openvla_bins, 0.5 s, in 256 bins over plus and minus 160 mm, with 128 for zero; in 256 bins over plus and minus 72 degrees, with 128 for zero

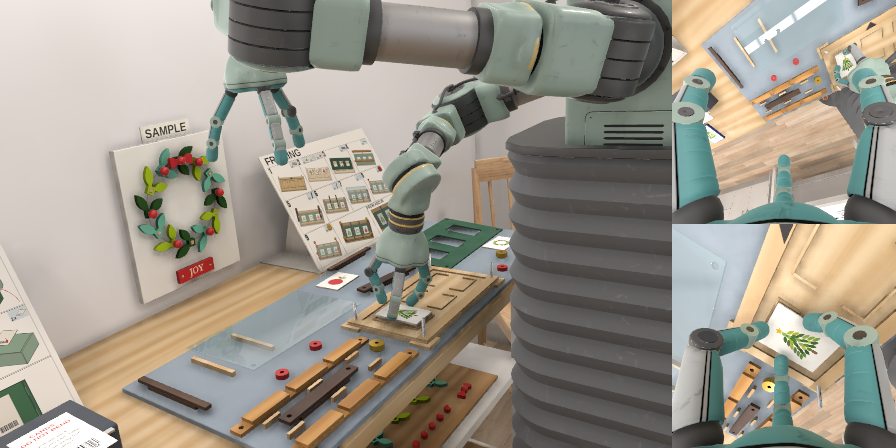R 106 141 1068, -7 91 40, 79 30 -53, 46, tips 0 -26 144, 31 13 146, -30 13 146. L -109 -113 909, 10 95 28, 59 -28 75, 142, tips 0 82 147, 71 -41 147, -71 -41 147. Base. Camera 492, -9 -95 -28

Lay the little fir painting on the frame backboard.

128 133 129 128 128 128 103 128 117 129 141 134 130 116 134 130 128 128 128 128 128 128 255 128 128 128 128 128 128 128 128 128 128 128 128
